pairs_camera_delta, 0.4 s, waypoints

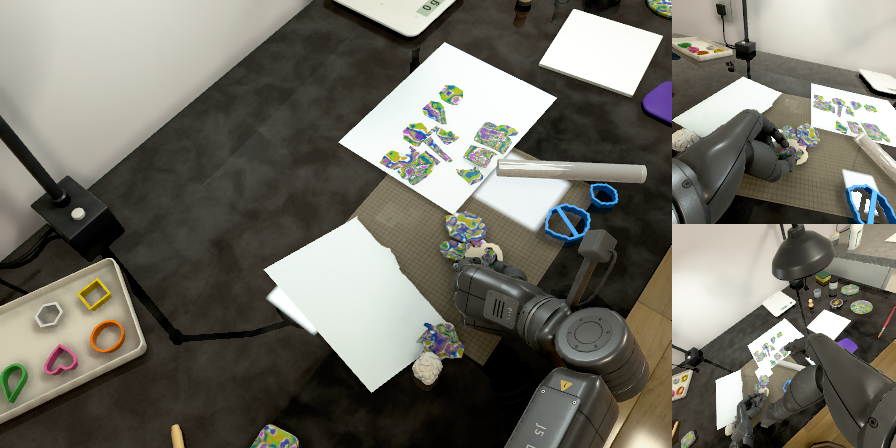R 361 -149 531, -71 51 49, 0 -69 72, 96, tips 15 -12 123, 21 106 124, 4 106 125, -13 107 122, -28 104 102. L 197 54 771, 21 -21 95, 97 15 -18, 6, tips 15 -32 124, 16 -62 126, 6 -44 74, -10 -40 66, -21 -39 60. Camera 713, -8 -53 -85

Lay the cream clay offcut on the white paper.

R: position x=+0 y=+0 z=+0 rotation rx=+0.1 ry=+0.0 rz=+0.0 | L: position x=+0 y=+0 z=+0 grip=-6 thumb thumb_x=+0 thumb_y=-5 thumb_z=+0 index index_x=+0 index_y=+8 index_z=+0 middle middle_x=+0 middle_y=+0 middle_z=+1 little little_x=+0 little_y=+0 little_z=+0
